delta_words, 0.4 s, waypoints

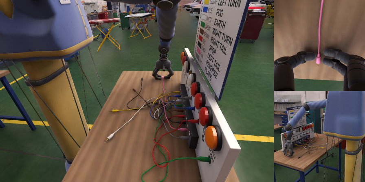R 173 532 1030, 3 98 22, -99 0 14, 21, tips 0 -23 158, 15 21 159, -15 21 160. Base. Camera 538, -3 53 85, 100 6 0

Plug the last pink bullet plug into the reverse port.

R down 1 tipaway 0 close 12t500507500i500494501m500492500 B500500500
